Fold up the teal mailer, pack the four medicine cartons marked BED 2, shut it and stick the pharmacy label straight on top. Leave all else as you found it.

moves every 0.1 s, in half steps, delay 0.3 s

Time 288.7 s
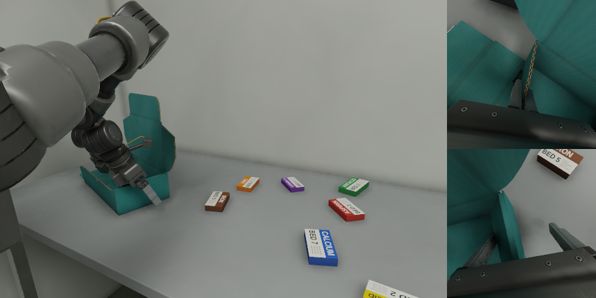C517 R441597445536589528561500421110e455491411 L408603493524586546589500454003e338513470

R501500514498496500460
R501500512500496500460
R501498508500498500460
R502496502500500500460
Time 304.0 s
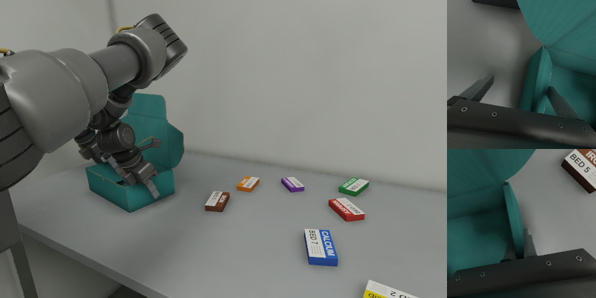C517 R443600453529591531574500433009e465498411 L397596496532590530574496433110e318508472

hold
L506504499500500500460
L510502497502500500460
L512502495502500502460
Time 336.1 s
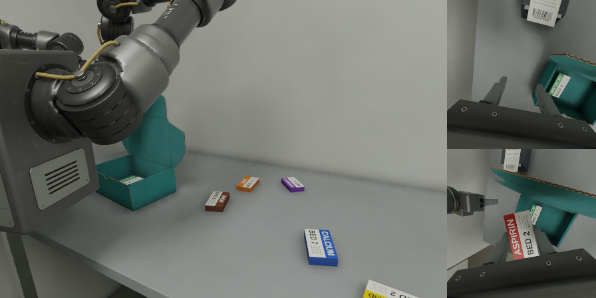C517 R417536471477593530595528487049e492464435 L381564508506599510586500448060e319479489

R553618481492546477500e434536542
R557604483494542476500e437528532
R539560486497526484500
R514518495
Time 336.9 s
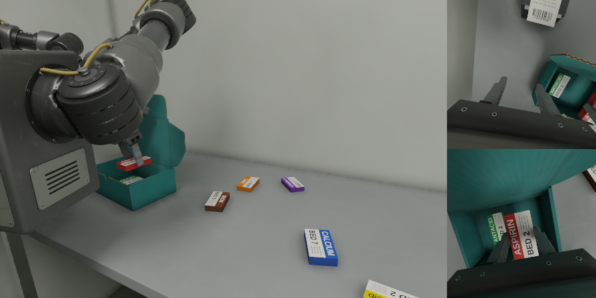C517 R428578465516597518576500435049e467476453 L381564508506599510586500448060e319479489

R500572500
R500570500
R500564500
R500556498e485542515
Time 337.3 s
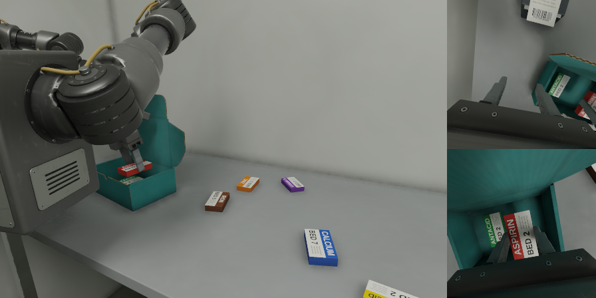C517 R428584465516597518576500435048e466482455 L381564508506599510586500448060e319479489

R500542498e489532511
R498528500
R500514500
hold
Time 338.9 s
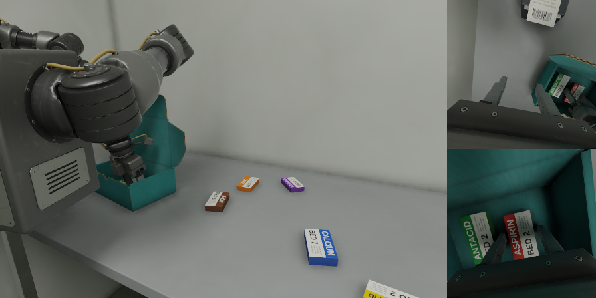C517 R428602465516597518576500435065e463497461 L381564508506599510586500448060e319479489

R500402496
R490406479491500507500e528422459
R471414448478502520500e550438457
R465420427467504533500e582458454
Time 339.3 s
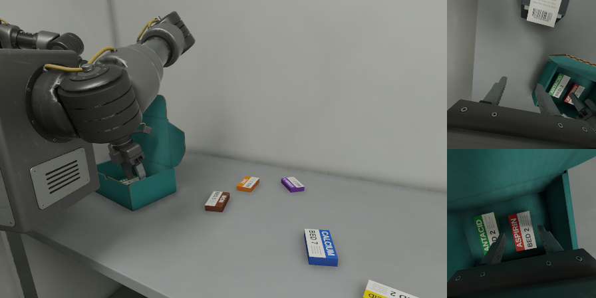C517 R428591465516597518576500435065e465487458 L381564508506599510586500448060e319479489

R475420420461504540500e610484452
R495420426462506546500e639506441
R521420442467510551500
R551430461474518551500
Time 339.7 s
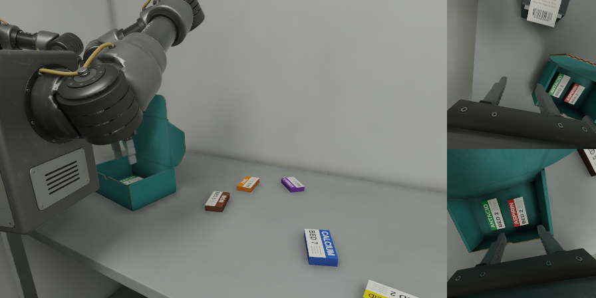C517 R423571456503600505575501434065e475473449 L381564508506599510586500448060e319479489

R578446475478526550500
R599468485484532548500
R612492490490538541500
R616514491493542531500e598584342
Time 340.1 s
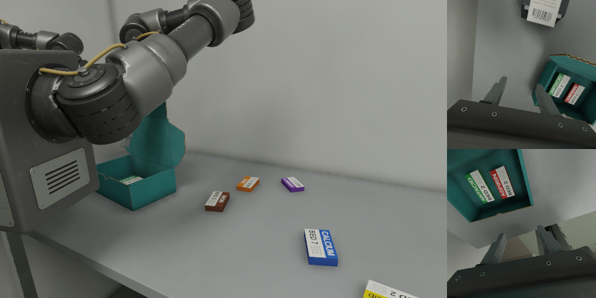C517 R427554444468593484568511427065e508477432 L381564508506599510586500448060e319479489

R616528489494544523500e570576345
R613540484495544514500e547570353
R610548478495544509500
R610554472494542503500
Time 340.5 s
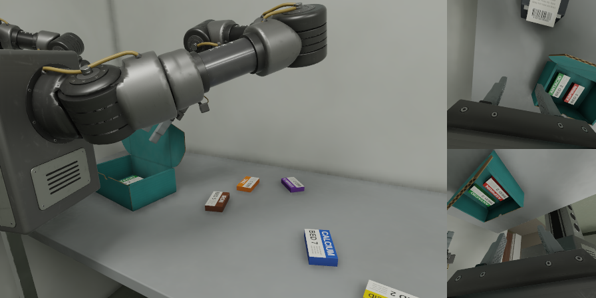C517 R450551441437577490540521411065e537497399 L381564508506599510586500448060e319479489

R609558464496540496500
R606560456493540491500
R604560448491538487500
R603558440490536483500
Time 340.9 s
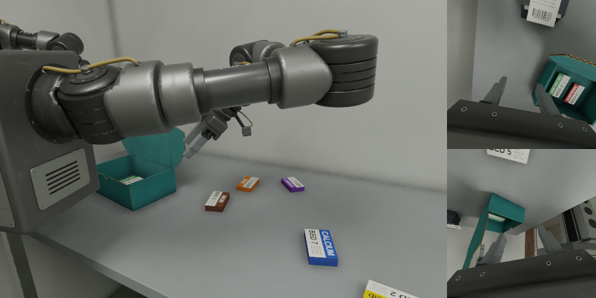C517 R475561436431571509508520402065e545511369 L381564508506599510586500448060e319479489

R600556435488534481500
R600552429486530479500
R597550421484528475500e474508432
R595544415484526473500e474486434
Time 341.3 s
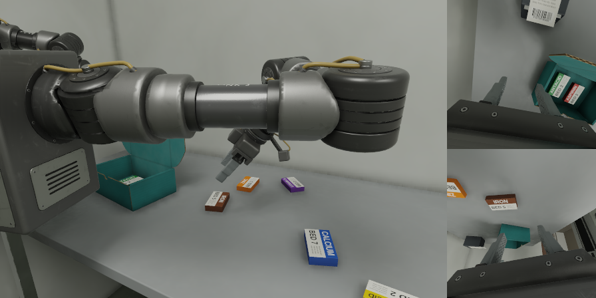C517 R498574425441577524481515403065e542521346 L381564508506599510586500448060e319479489

R594538409481524472500e472468440
R594532403479522470500e473448446
R591528401479520470500e472436458
R589520398477518468500e473426464
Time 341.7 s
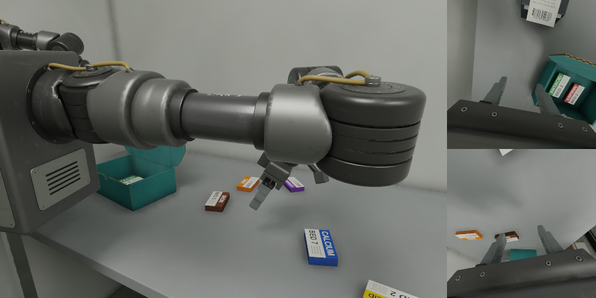C517 R518585408460588526462510408065e536523330 L381564508506599510586500448060e319479489

R587512396475516468500e476416480
R587504392473514466500e477422486
R585496392473510466500e479436492
R582490390471508467500e482442498
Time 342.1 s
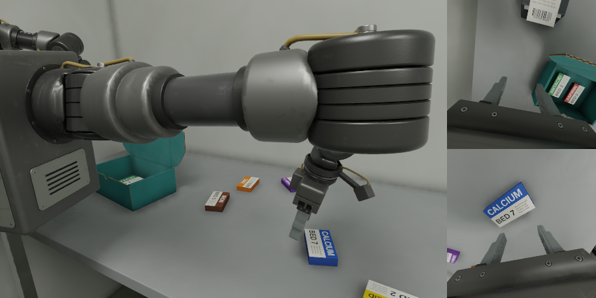C517 R538591386483597517450506414065e530510319 L381564508506599510586500448060e319479489

R584484388469508465500
R564486414475506472500
R530494459
hold
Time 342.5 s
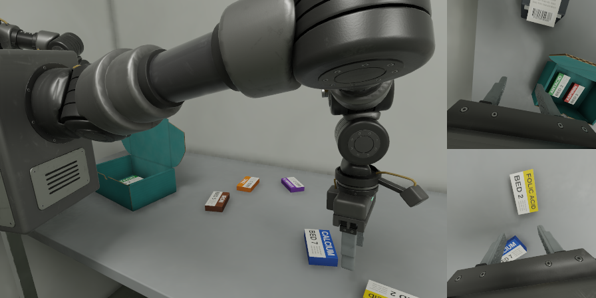C517 R554590366504600500444502417065e525495317 L381564508506599510586500448060e319479489

R500500502498500498500
hold
R500500502
hold
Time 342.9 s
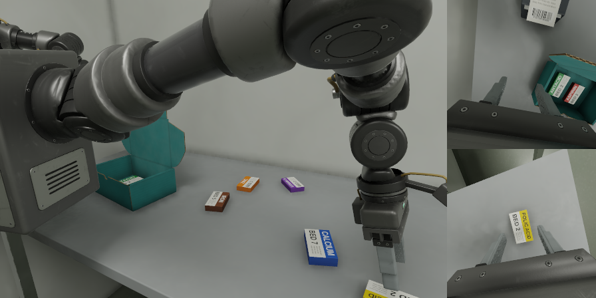C517 R565588351519597486441500419065e523492316 L381564508506599510586500448060e319479489

hold
R500502502
hold
R500500500
hold
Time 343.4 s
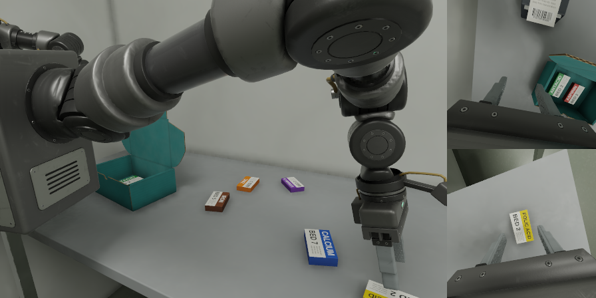C517 R565588351519597485441499419065e524492316 L381564508506599510586500448060e319479489

hold
R502516500
R502534498502498500500
R502542498
R502542498
R502540498
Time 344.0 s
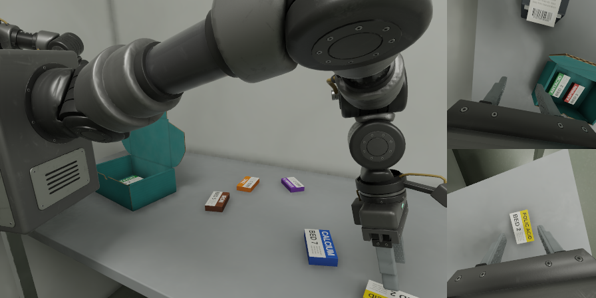C517 R565590351519597485441499419065e524492317 L381564508506599510586500448060e319479489

R502536498500498498500
R502522498
hold
hold
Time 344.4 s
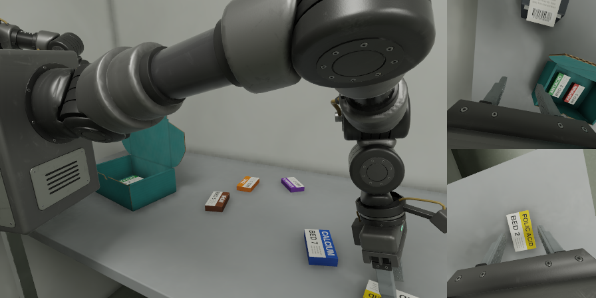C517 R566599350519597486442500419065e526496318 L381564508506599510586500448060e319479489

hold
hold
hold
hold
R498498500
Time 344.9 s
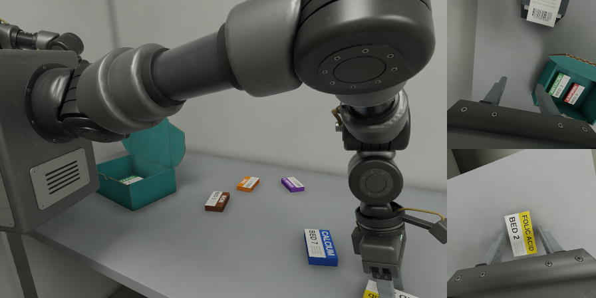C517 R566602350520597486442500418065e527497319 L381564508506599510586500448060e319479489

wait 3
R500500500500500500497
hold
hold
R500500500500500500497
hold
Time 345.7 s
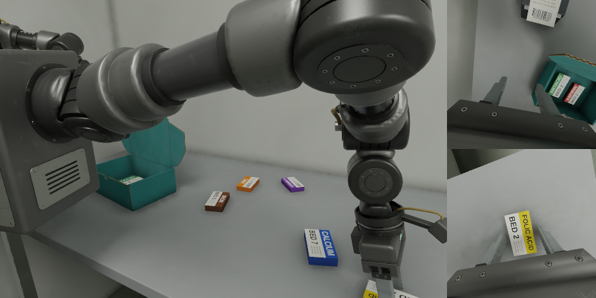C517 R566602350520597486442500418065e527497319 L381564508506599510586500448060e319479489

R500500500500500500497
hold
R500500500500500500497
hold
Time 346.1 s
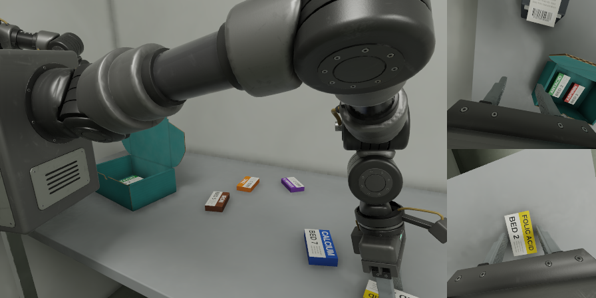C517 R566602350520597486442500418060e527497319 L381564508506599510586500448060e319479489

R498500500500500500497
hold
R500498498500500500497
hold
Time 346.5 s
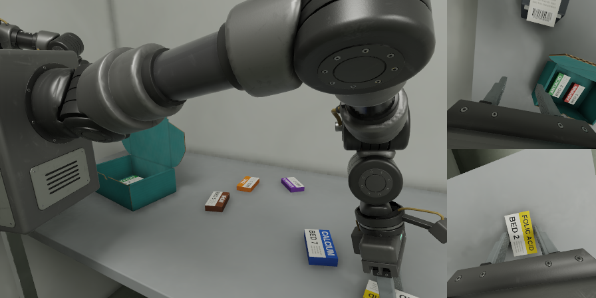C517 R566602350520597486442500418054e527497319 L381564508506599510586500448060e319479489

R500500500500500500497
hold
hold
hold
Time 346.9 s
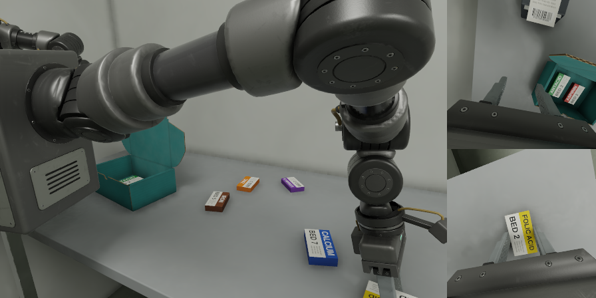C517 R566602350520597486442500418047e527497319 L381564508506599510586500448060e319479489

R500500500
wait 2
R498462502
R497428510504500502500e478476480
R484426546514496505500
R472448585523492508500
R466470612529492511500
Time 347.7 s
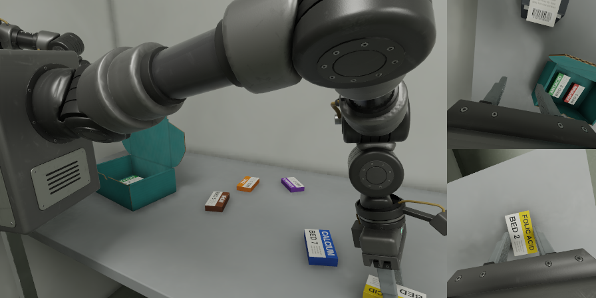C517 R566596351520597486442500418047e526496318 L381564508506599510586500448060e319479489

R461484628535490513500
R454484631535488515500
R447476625533486515500e517532511
R441468622533484515500
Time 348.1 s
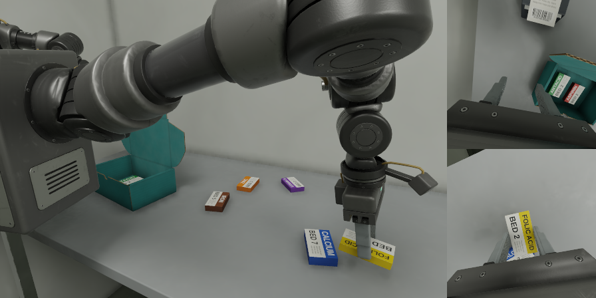C517 R559586370514599505446512417047e524494316 L381564508506599510586500448060e319479489

R439464620532482515500
R434460616530480515500
R432458609527478514500
R425452601527476514500
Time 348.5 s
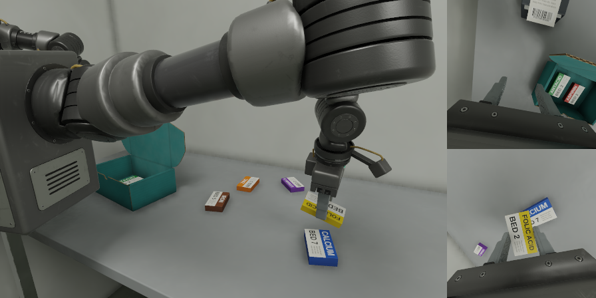C517 R548581397501595530453527416047e527500318 L381564508506599510586500448060e319479489

R421448598526476516500
R416444590523474514500
R412442588521470512500
R407442579519468510500
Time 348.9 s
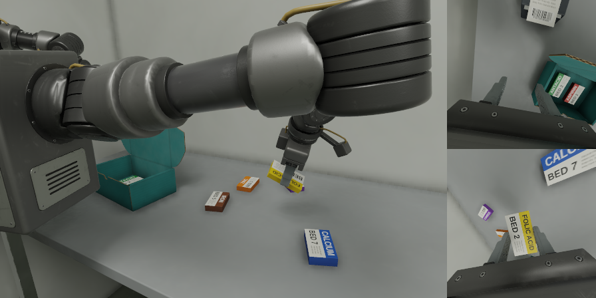C517 R532571419485587547464540416047e532505325 L381564508506599510586500448060e319479489

R404442571517468511500
R400440565515466509500
R397440558513464507500
R392444550511462505500
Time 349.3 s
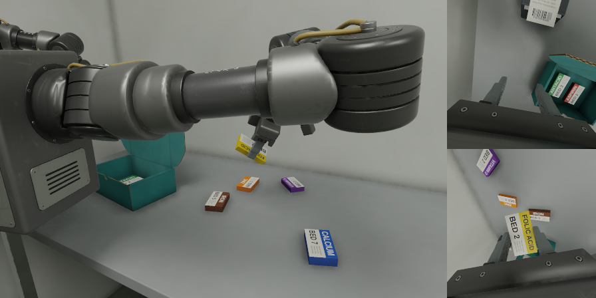C517 R513559438467577554479550416047e538510336 L381564508506599510586500448060e319479489

R387448542508462503500e517524619
R385450535506460499500e510506630
R380452527504458496500e499496645
R381462519501460492500e483486648
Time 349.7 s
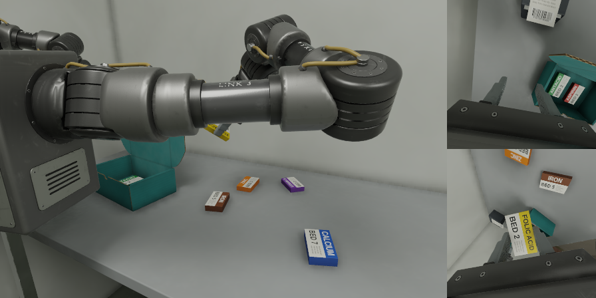C517 R490546449449571549500556417047e544518357 L381564508506599510586500448060e319479489

R379470513499458488500e469454641
R374480507494458482500e455426641
R376492503492460477500e436412638
R380506501491464473500e416404632
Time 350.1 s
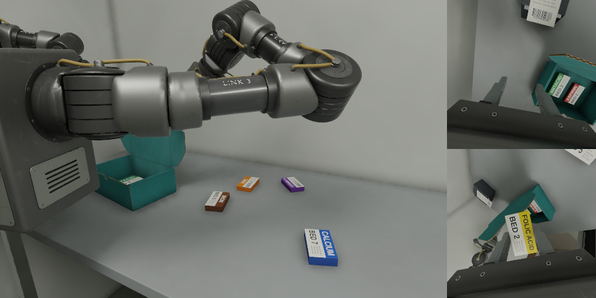C517 R464537455439572533527558423047e543517387 L381564508506599510586500448060e319479489

R383524499491466467500e393398626
R390544502490472461500e367398623
R400562509490478455500e342408617
R415578520496486452500e330426600
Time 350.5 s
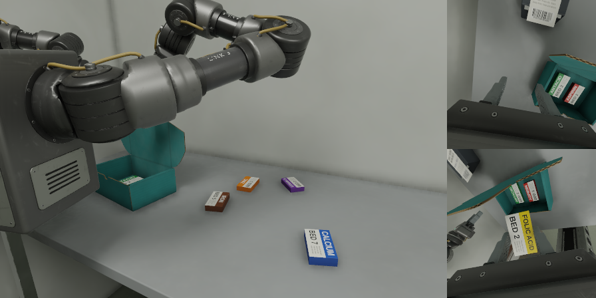C517 R437537455448585511558545432047e530499418 L381564508506599510586500448060e319479489

R433592532502494454500e324444578
R454600550510502455500e329470564
R472600565516506458500e338490551
R485596580523508462500e353504537
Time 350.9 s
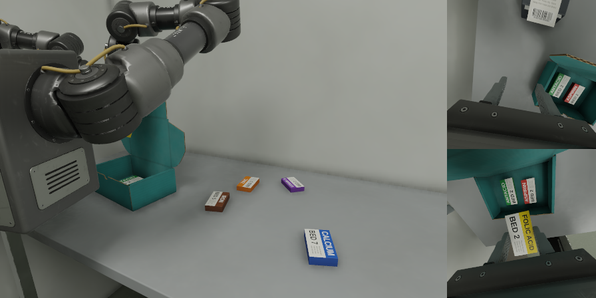C517 R417552458479598500578517440047e497480442 L381564508506599510586500448060e319479489

R496584585527510469500
R499552558520506482500
hold
hold
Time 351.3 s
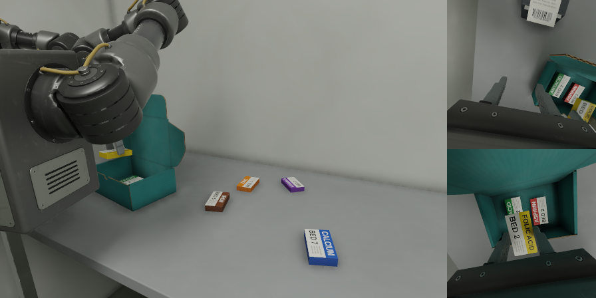C517 R412573473510599513578500437047e462476453 L381564508506599510586500448060e319479489

hold
hold
R498502500500500500500
R500520500500500500496
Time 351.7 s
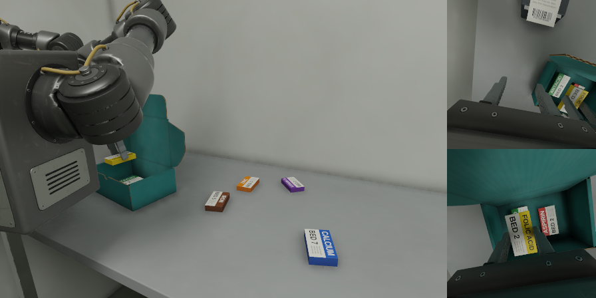C517 R412577478515597519577501436047e453479456 L381564508506599510586500448060e319479489

R500552500500500500509
R500574502
R500576502500500498500
R500564500
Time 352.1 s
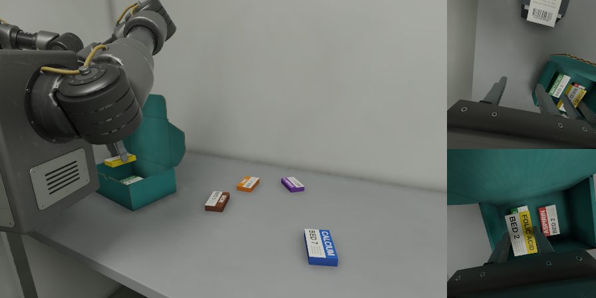C517 R412580478515597519577501436047e453481456 L381564508506599510586500448060e319479489

R498546500
R500526500e494514505
hold
R500504498500500500509
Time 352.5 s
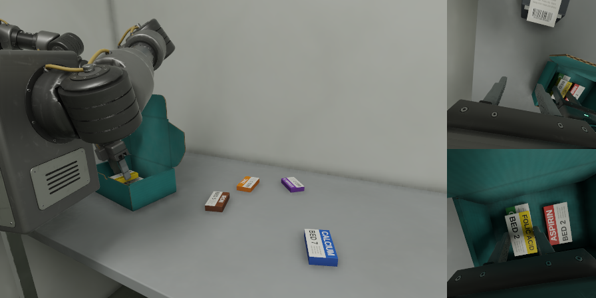C517 R412595478516597518577499436047e450493461 L381564508506599510586500448060e319479489

hold
hold
hold
hold
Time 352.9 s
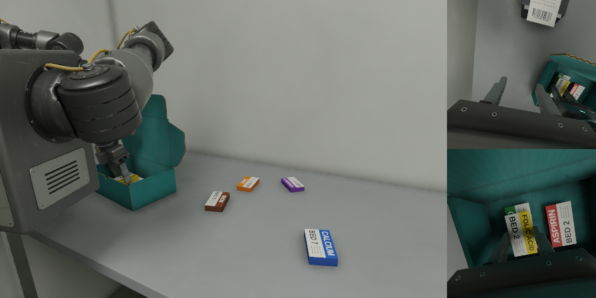C517 R412597479516597519577500436048e449494461 L381564508506599510586500448060e319479489

R502502498498500500516
hold
hold
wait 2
R500498500
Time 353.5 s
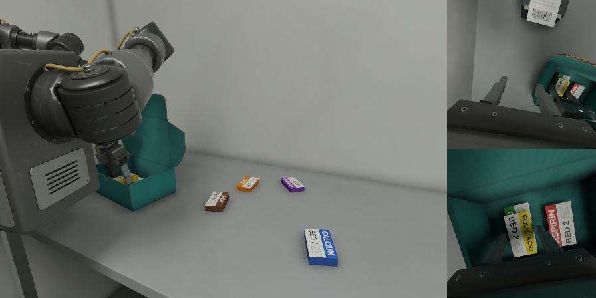C517 R412598479516597518577500436063e449495461 L381564508506599510586500448060e319479489

R500476500
R500438500
R500410500
R502398500500498502500
R508392499500494502500
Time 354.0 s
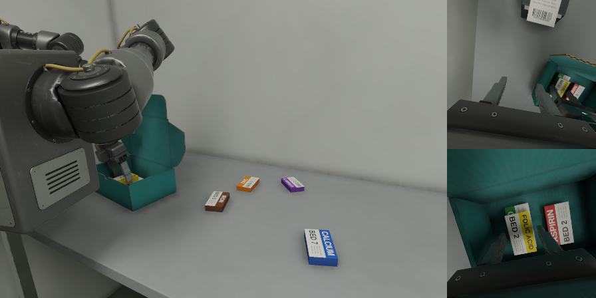C517 R412594478516597518577499436063e450493461 L381564508506599510586500448060e319479489

R514384503502488504500e542414454
R520380500503482506500e553414445
R524378498503480508500
R530380493505476508500
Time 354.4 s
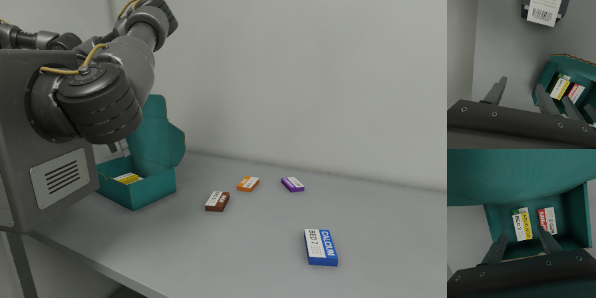C517 R413571479514597519579501438063e455478455 L381564508506599510586500448060e319479489

R535382491505474506500
R545388488505472506500
R555392487507470507500e589456418
R571404488507468509500
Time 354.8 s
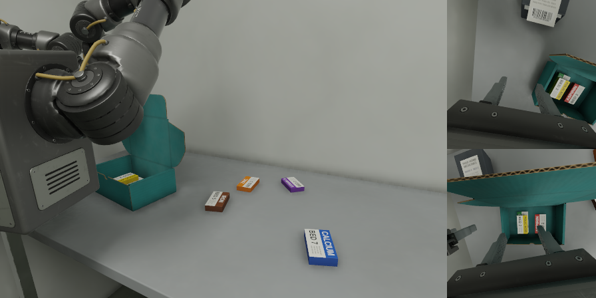C517 R419545478505597524588507453063e468461442 L381564508506599510586500448060e319479489

R588418492507464509500
R602444501507464509500
R611474510507466509500
R616500516507470509500
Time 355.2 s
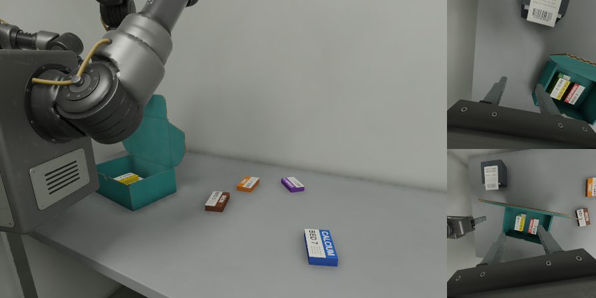C517 R432522475493595529596515475063e487452425 L381564508506599510586500448060e319479489

R612524520505476510500e584554454
R612542522505482506500
R608556520504486504500
R602566517502488502500
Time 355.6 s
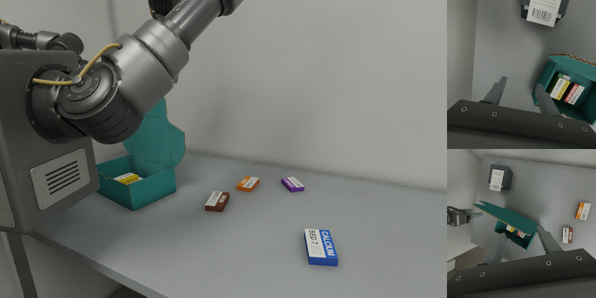C517 R456518477478593531597523499063e511460412 L381564508506599510586500448060e319479489

R600572513502490500500
R599578509502492498500
R595580505502494498500
R595582501502496496500e527542484
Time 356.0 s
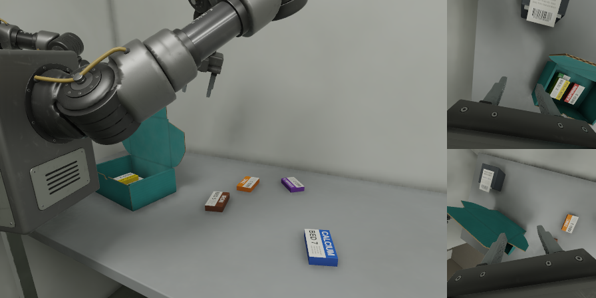C517 R479531482472591530596526510063e524472405 L381564508506599510586500448060e319479489

R592582498499496492500
R592584492499496490500
R593584486499498490500
R593584482499498490500
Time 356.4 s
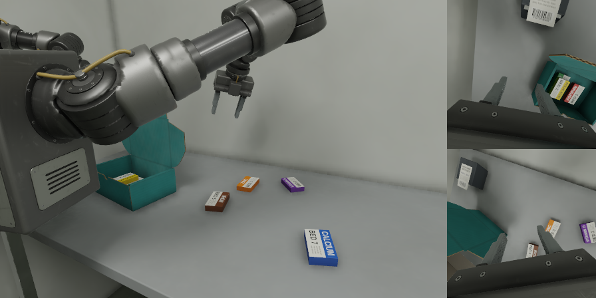C517 R500548483473592529596524515063e532483401 L381564508506599510586500448060e319479489

R594582477499498486500
R596582475497498484500e515544491
R596576473497496484500e513546493
R602574469496496482500e513544489
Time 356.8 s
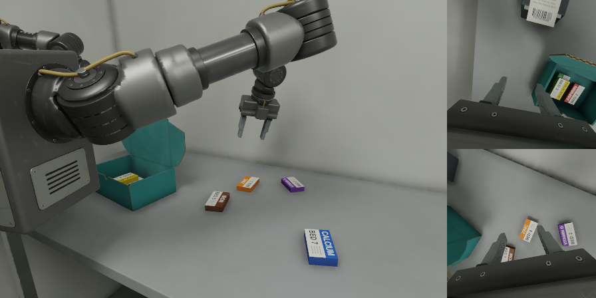C517 R520567480479594528597517517063e536492399 L381564508506599510586500448060e319479489

R603570466496498478500
R582552472496498482500
R537522489
hold
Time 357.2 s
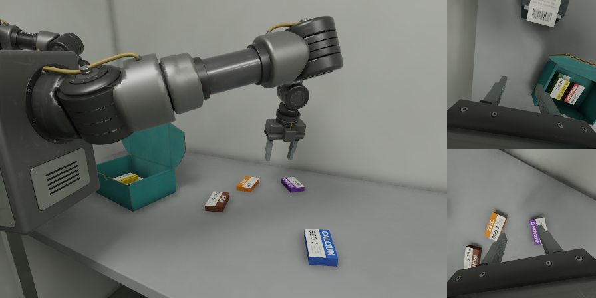C517 R542584473490596525598506519063e539502397 L381564508506599510586500448060e319479489

hold
R498498500
hold
R500502500
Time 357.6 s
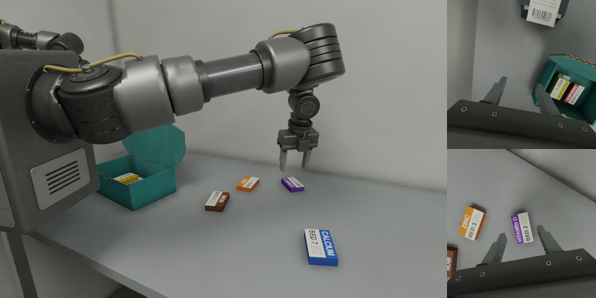C517 R550589471495597523598500520063e540505396 L381564508506599510586500448060e319479489

R498516500
R498532500
R500538500
R502540500
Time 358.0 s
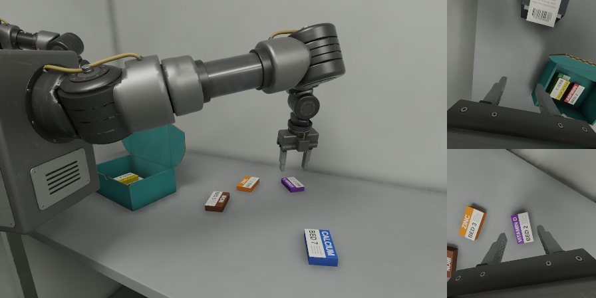C517 R550589471495597524598500520063e540505396 L381564508506599510586500448060e319479489

R500540502
R500536500e502526502
R500522500e504526498
Re502510498
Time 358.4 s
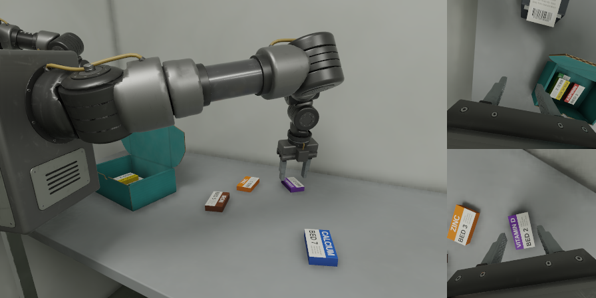C517 R550598471495597523598500520063e540509398 L381564508506599510586500448060e319479489

R500500500
hold
hold
hold
